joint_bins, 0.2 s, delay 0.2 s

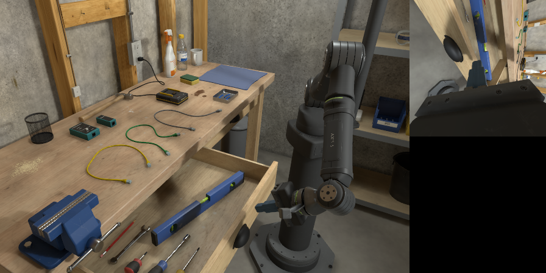R joints -60 60 64 -52 84 40, 473 437 162, 55 -62 -56, 34 -45 83, 0. Camera 812 1052 800, -23 -83 -50, -96 27 0

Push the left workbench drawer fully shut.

123 155 111 109 142 134 2
